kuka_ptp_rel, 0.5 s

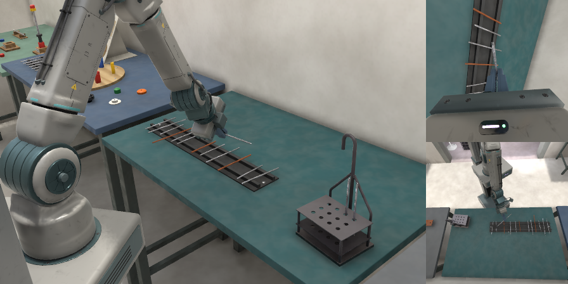R joints 19 31 -5 125 -27 -18 -69, 574 -196 930, 63 -16 -76, 73 -20 65, 3. Torso joints 547. Base. Camera -561 -548 1522, 84 28 -46, 28 -96 -7

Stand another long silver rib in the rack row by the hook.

PTP_REL {A1 17.39, A2 -4.08, A3 3.56, A4 9.73, A5 3.38, A6 -13.99, A7 19.63}
GRIP(0.3)
